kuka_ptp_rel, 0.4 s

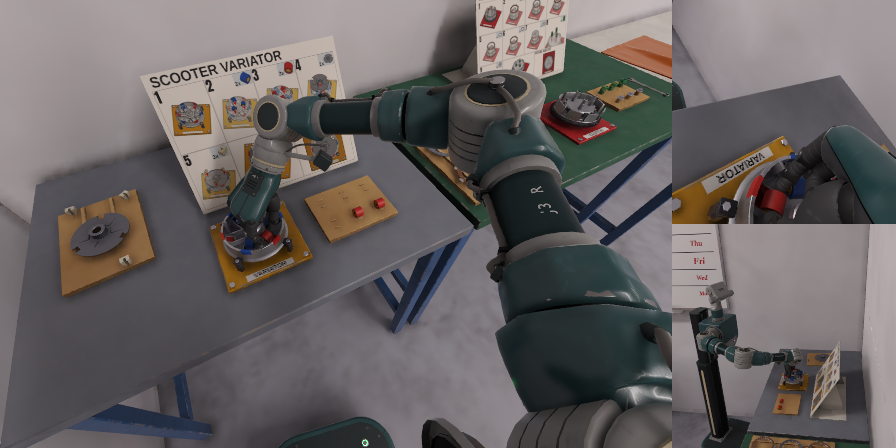R joints 91 23 -106 77 134 -70 -90, 500 29 65, -1 2 -100, -66 75 2, 9, tips 15 30 124, 16 63 125, 7 45 63, -10 43 56, -22 41 51. Torso joints 660. Base. Camera 127 -21 554, 59 -15 -80, -25 -97 0

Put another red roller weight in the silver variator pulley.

PTP_REL {A1 0.16, A2 0.10, A3 0.07, A4 0.12, A5 0.05, A6 -0.12, A7 0.10}
GRIP(11.8)
SET_thumb({thumb_x -0.2, thumb_y -1.7, thumb_z 0.0})
SET_index({index_x -0.5, index_y 1.8, index_z 0.0})
SET_middle({middle_x 0.0, middle_y -1.1, middle_z 4.5})
SET_ring({ring_x 0.4, ring_y -2.1, ring_z 3.0})
SET_little({little_x 0.0, little_y -1.8, little_z 1.8})
SET_torso({t1 1.0})
